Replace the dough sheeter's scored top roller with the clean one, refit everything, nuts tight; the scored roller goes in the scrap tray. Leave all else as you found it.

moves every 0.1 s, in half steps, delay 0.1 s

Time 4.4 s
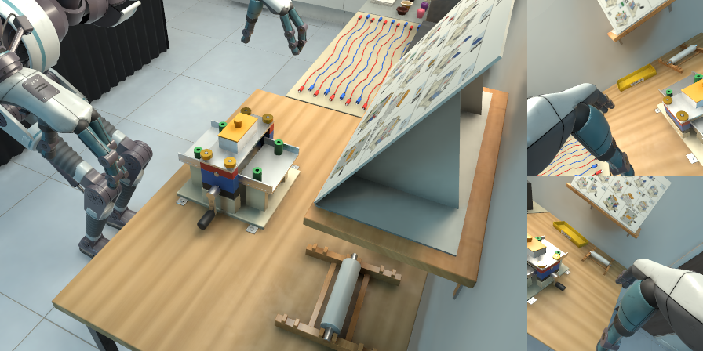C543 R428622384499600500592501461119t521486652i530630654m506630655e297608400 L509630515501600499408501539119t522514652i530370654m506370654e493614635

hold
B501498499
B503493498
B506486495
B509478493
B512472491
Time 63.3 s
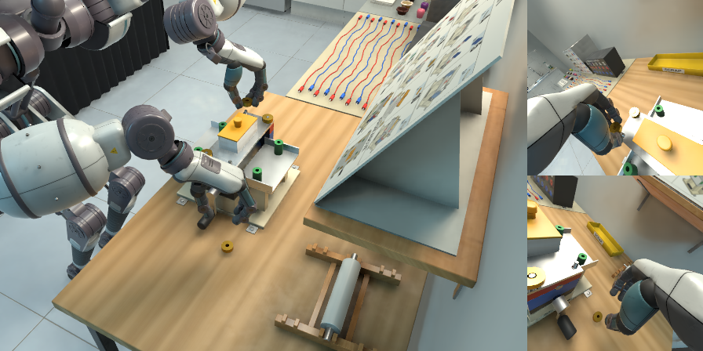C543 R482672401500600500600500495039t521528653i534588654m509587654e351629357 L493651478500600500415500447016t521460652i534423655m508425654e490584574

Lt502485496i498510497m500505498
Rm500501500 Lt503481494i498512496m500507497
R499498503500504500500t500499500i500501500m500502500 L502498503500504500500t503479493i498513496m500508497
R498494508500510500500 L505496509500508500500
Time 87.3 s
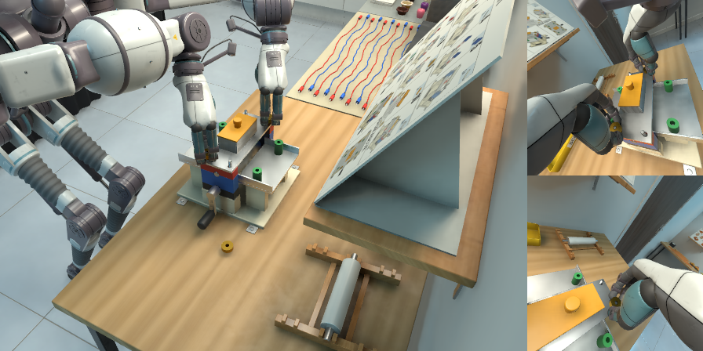C543 R471660437499600500521500402014t522543651i534578654m508578653e390587380 L507658472500600500479500598014t523458652i534422653m507425653e492624609

R497498495500402500500t504534484i497481493m500485494 L498502497502412499500t502473490i497512496m500512495
R500498496501406497500t504532485i497483493m500487494e402536446 L498502497502408499500t502475491i498511497
R500498496501410497500t503529488i496485495m499488495 L501502497502400496500t501477492i498510497m501511496
R501498497502414499500t502519493i498491497m500492497e413538458 L501502497502394496500t501485495i499506498m501507497e519468410
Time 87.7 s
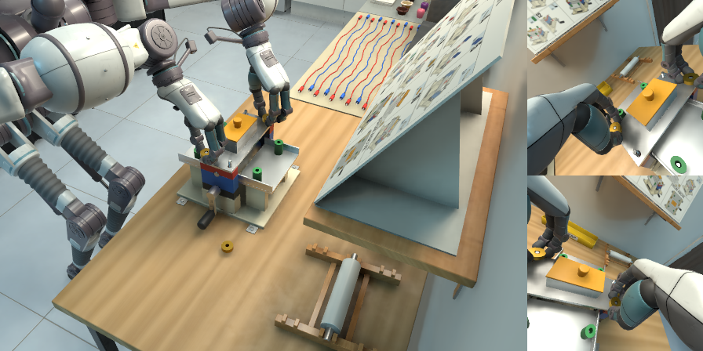C543 R470660437499600499577500437014t522543652i535577653m509578653e373593369 L506658472499600500428499569015t522458652i534422654m507425653e493621605

R502498496502414499500t501505499i500498500m500498500 L501502497503392498500t500496499i500501499m500502499
R502498496502418499500t501500500i501500500m501500500e433536472 L502500499503398498500t501500500i500499500m499500500e517474393
R502498499503448498500t501500500i500501500m500501500 L502500499502434496500t500500499m499500500e508474426
R503498501503488498500 L503500501502482496500i499499500m500499500e499474475
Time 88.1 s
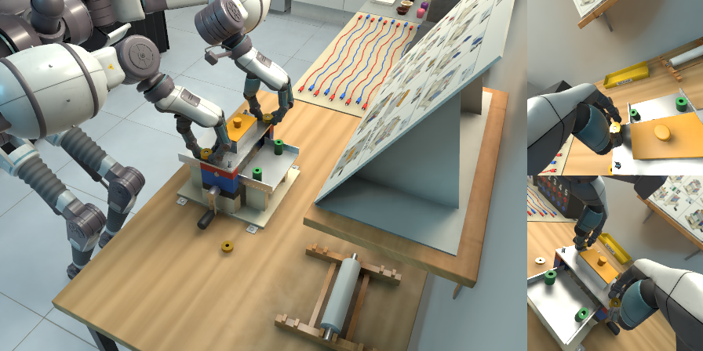C543 R470660436500600498600500491018t522541652i535579654m508579654e358600362 L506658471498600499400498505017t522460653i534421653m508423653e497617587

R502498503502536499500t499501499i500501500m500502500 L502500503502540499500t501500500i500499500
R500498504500570500500t499499499i500503500m500503500e547466521 L502498503500582500500t501502500i500497500m500497500e485508585
R501500506500584500500 L503500505500602500500
R504498502500586500500m500500499e578456538 L503498505498606501500t500502500i500499500e478526598
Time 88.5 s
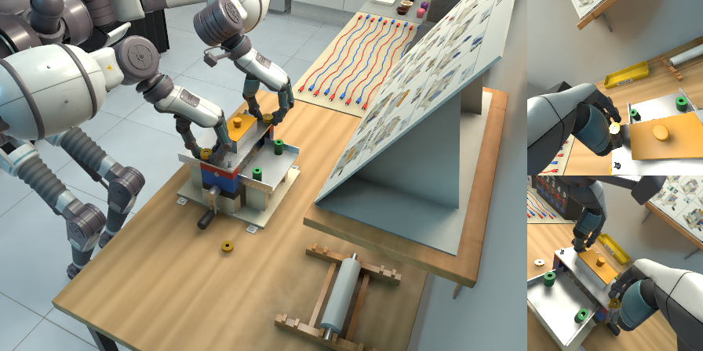C543 R470659437500600500597500477021t522539652i535581654m508581653e360599363 L506658471499600501402499522021t522462652i534419654m507421654e496615591

R503500501500588500500m500498500 L501500502497600502500i500501500
R502502499498592501500i500499500e596458553 L503500501497594502500t499502500
R503502501499596503500t499495502i499499501m501501502 L503500501497590502500t499500501i500499501m502500501
R503502501499602503500i499497501m501503501e602470563 L504500502497588502500t499498501i500502501m502498501e495526524
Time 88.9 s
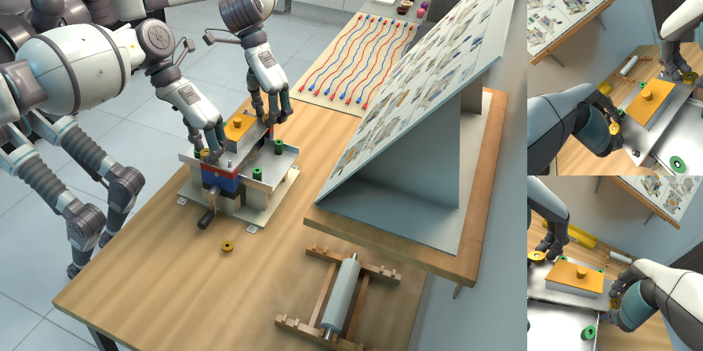C543 R470659437500600501566500425023t522538652i535582654m508581653e376591370 L506658472500600502440499580024t522464652i534419654m507420654e493620606

R501502502498600504500i499496500 L504502502497582502500i500503501
R501500502497566502500t501507499i499496499m500496499 L503502501497552502500t500497500i500505500
R501500502497520502500t503526492i498488496m499486495 L500502500499514503500t501494499i499503499m500504499
R497500499498466501500t505541483i497480493m499479492e476496486 L498500501501470502500t502476492i498512496m499513495
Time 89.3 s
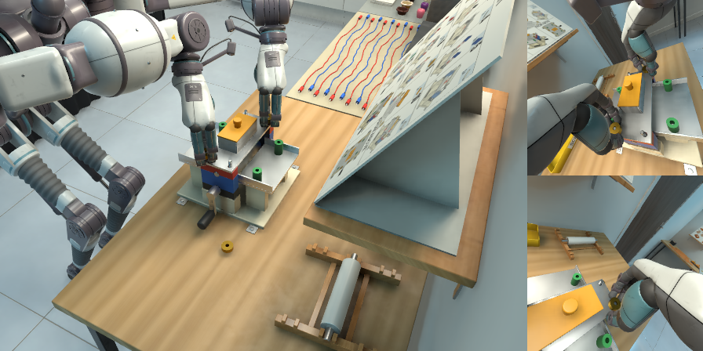C543 R471659437500600501513501401028t521534654i534580655m509583654e392588380 L507658472501600500486500599023t521462653i534420655m509418655e492625608

R496498500498426501500t505542479i497478491m499478490 L496500500502438499500t505461483i497519493m498520492
R495498499497404499500i497478491m499478490e413516446 L497500499502418499500t506458480i497522492m499519492e502510492
R496498498499398498500t504541480 L499500498502408499500t506460481
R498498497502400499500t504539481i496479492e393534440 L501500497502402499500t505463483i497520492
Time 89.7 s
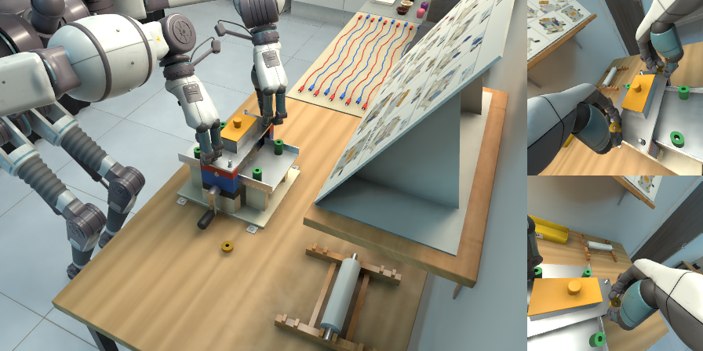C543 R471660437499600500541500409016t523542652i534577654m510580654e383589375 L506658472500600500463500593015t521458652i534422654m508423653e492624608

R498498497502406499500t504536484i497481493m498479491 L501500497502398496500t504466485i497517494m499516493
R498498497501412497500t502525491i498487496m498486495 L501500497502396496500t502477492i497511497m499510496
R499498498502414499500t500507498i500496499m500496499e422542465 L501498497503394498500t501493498i499503499m500503499
R501498497502416499500t500499500i499500500m501500500 L503498498503396498500t500500499i500499500m501500500
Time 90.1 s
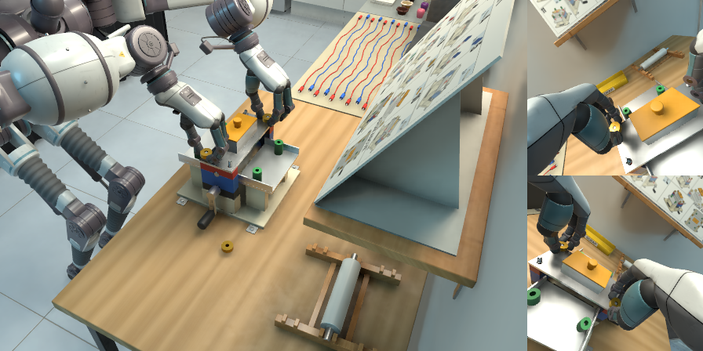C543 R470660437499600498589500455016t522542652i534577654m510580654e365597365 L506658472499600500413500549014t522458652i535423654m509423653e495622597

R501498497502444499500i499500500m501500500 L502500499503430498500t500500499m501499500e510476425
R499498498503484498500t500500499i500501499m500501499 L503500501503478498500i500499500m500499500
R501498502502532499500i500501499e514484508 L502498503502538499500t501499500i500499500m500499500e492484537
R502498503502568499500t499499499i500502499m500503499 L500500504502582499500t501501500i500496500m500497500
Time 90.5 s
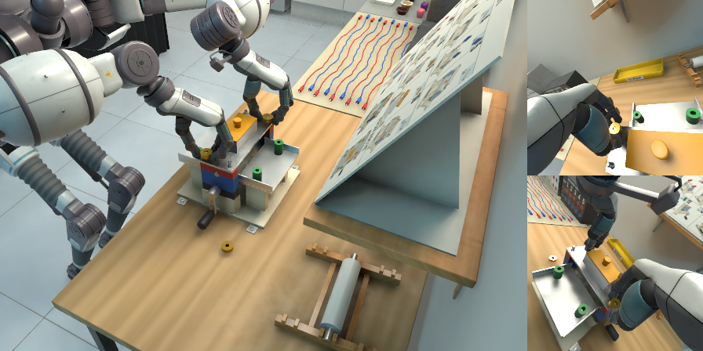C543 R470659436500600498600500500020t523539652i534579654m510581655e356601361 L506658471499600499400499493020t521462652i535421654m509422654e497618583

R501498506500584500500i500502500e565458529 L500498504500602500500t501501500m500496500
R502498503500586500500t500499500 L502500503499606503500i500499500e480526597
R503500501500588500500t499495502i499502501m499500501 L501500502498602504500
R502500499498594501500t499501500i499500500m499499500e597460552 L501498502497598502500t500501500m500501500
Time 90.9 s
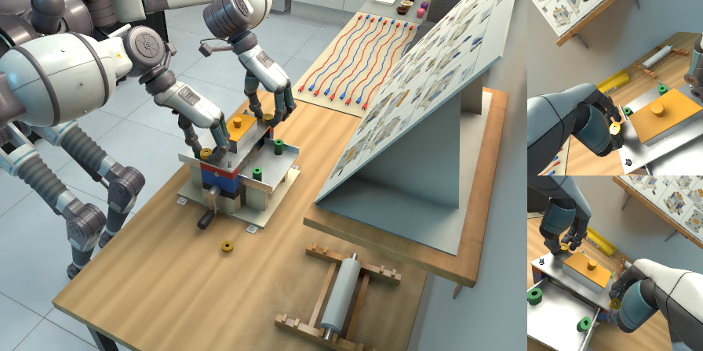C543 R470659437500600500590500457024t522538651i534581654m510584653e367595366 L506658472500600501411500546024t522463652i535418654m509418654e495621599

R501502502499600503500t501514497i499494499m499493498e604466560 L501500502497594502500t499500501i499501501m500501501
R504502502499602503500t500500501i500500501m500499501e603470565 L504500502497590502500t499498501i499504501m500503501
R504502502498598504500t500494502i500503501m500498501e591468565 L503502501497584502500i499505500m500499500
R502502499497566502500t501505499i499497499m500498500 L502500499497554502500t500497499i499503499m500502499
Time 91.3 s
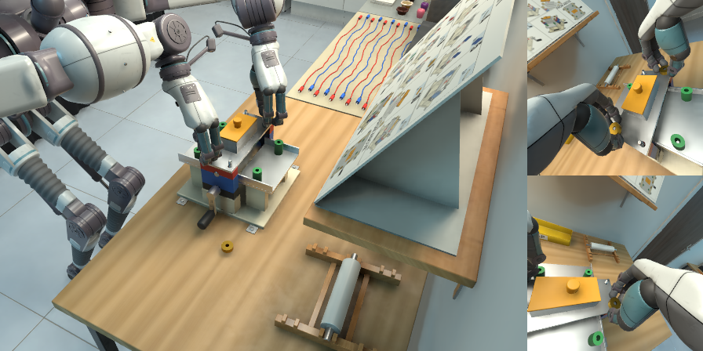C543 R471659437500600501537501407020t521540652i534581654m509580653e385589376 L506658472501600501466499594023t521463653i534420655m509419655e492626608

R500500500497520502500t503527491i498485496m499487495e521484520 L500502500499516503500t502484495i498509497m499508497
R497500499498464501500t505543481i498478493m499480491 L498500501501470502500t503469488i497515494m499515494
R497498499498422501500t505538483i498481494m499482492e437504460 L497500499500436500500t505458480i497523491m499519491
R496498498500402500500t504537484 L497500499502416499500t505464484i497520492m499515493e502484492
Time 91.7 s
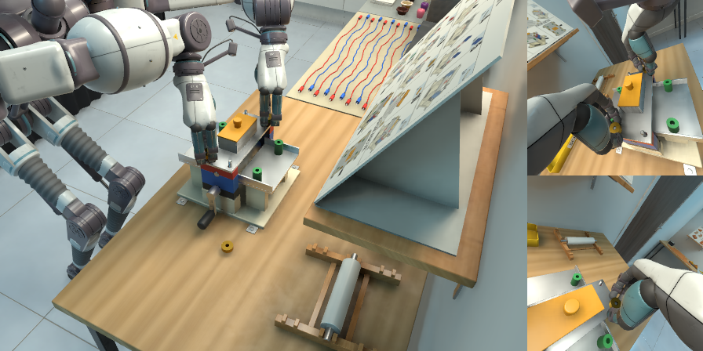C543 R471660437499600500519500402017t522541652i533579654m509578653e390586380 L507658472500600500481500598017t521459652i534421655m508422653e492627608

R498496497500398500500t503539482i496480493m499481492 L499500498502410499500t506461482i497522492m499517493
R500498496501402497500e397536442 L501498497502406499500t505464483i496521492
R500498496501408497500t501534484i497481493m500484492 L501498497501402497500t504466485i496518494m500515494
R501498497502414499500t500524491i498488496m500490496 L501498497502398496500t502476491i497512496m500510496e520470412
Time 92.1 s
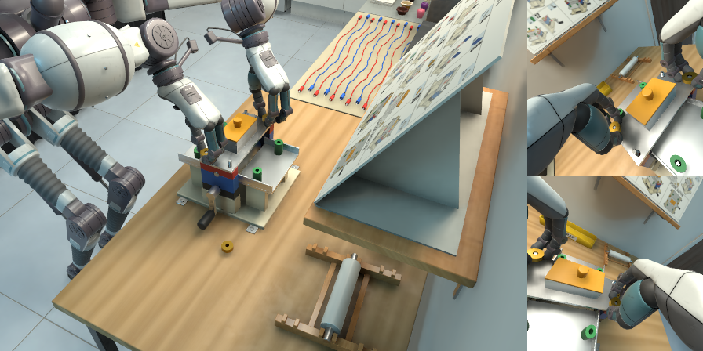C543 R470660437499600499571500430014t525543652i534578654m508577653e373590370 L506658472499600500434500575014t522458652i535423654m508424653e493624604

R501498497502414499500t499507498i499496499m500497499 L502498496503394498500t500493498i499504499m500503499
R501498497502414499500t499500500i500501500m500501500e432538470 L503498498503396498500t499500500i501500500m500499500e518472388
R502498499501444497500t500499500 L503498501503432498500t499500500
R503498501502484499500i500501500m500501500 L503498501503480498500i500499500m500499500e501476474
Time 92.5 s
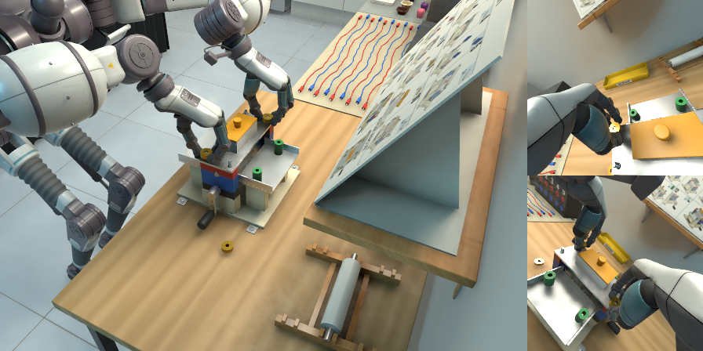C543 R470660436499600499600501490017t525541653i534580654m507578654e358598362 L506658471499600499400499505017t522461653i535422654m507423653e497620586

R502498503502532499500m500501500e519514501 L502500503503538501500t501499499i500498499m500499499
R502498503502566499500t500498500i499503500m500504500 L502500503503580501500t501500499i500496500m500497500
R502500503502584499500t500498499 L500500504501604502500i500497500m500497500e482518601
R503498505500586500500m500502500 L502500503498608501500i500499500m500499500
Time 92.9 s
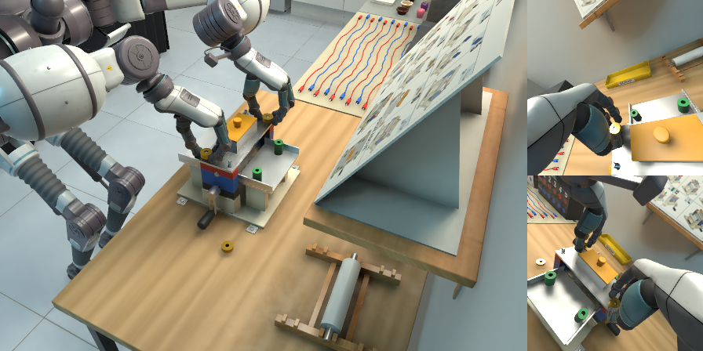C543 R470659436500600500598500478021t524539653i534582655m507580654e360600362 L506658471500600501402500519021t522462652i535420654m507421653e496618590

R502498503498588501500m500499500 L502500503497604502500t500500499i500501500m500501500
R503500501498594501500t499498500i500499500e599462551 L501500502497598502500m500502500e483528563
R503502501498598501500t497498501i500498500m502500500e600448564 L501500502497594502500t499504501i498500501m502498502
R504500502498602501500t497500501i500496500m502497500e598450568 L503498501497590502500t499505502i498503501m502501502
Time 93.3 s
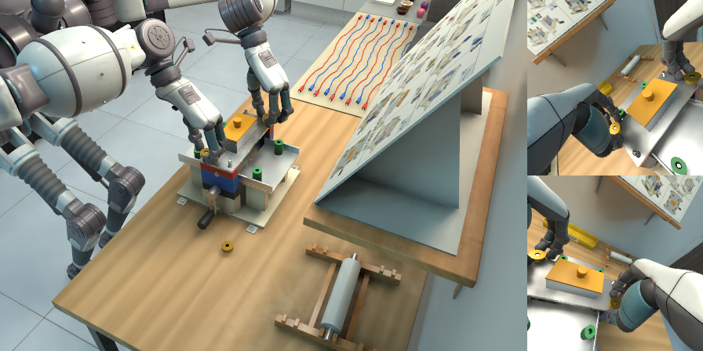C543 R470659437500600501566501425024t524537652i533583654m507581654e376594370 L506658472501600502439499579022t523462651i535419654m507421653e493623606

R502500503498600504500i500496500m501497501e590458568 L503500501498584504500t499505502i499504501m501498501
R501500502498568504500t499503501i500495500m500496501 L502500499498558504500t500495499i499503499m500503499
R500500500497530502500t500501500i500499500m500499500e527480526 Lt502475493i498511496m499511495
Rt501515495i499493497m500492496 L497500499498506501500t504459484i497519492m499519492
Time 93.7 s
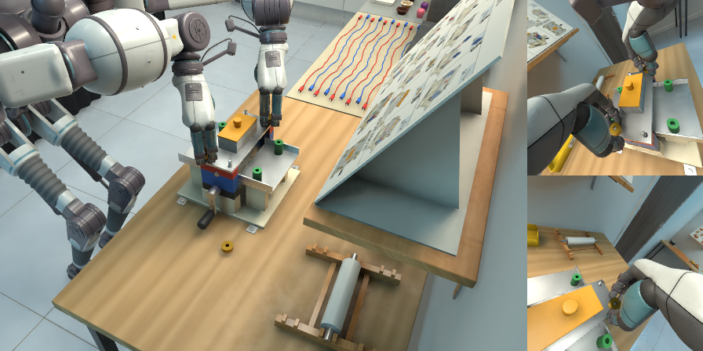C543 R471659437500600501510501400022t521537653i534579655m509580655e392586381 L507658472501600500488500599025t522466653i534421655m509420654e492626607

Rt503527490i498487496m499487494 Lt506458480i497522491m499518491
Rt502523492i498489496m499489495 L498498501t506462483i497521492m499517492
R498498501500482500500t503527490i498485495m499487495 L498498501500484500500t507459481i497524491m499520491
R498498501500444500500 L497498499502452499500t506460481m499519491
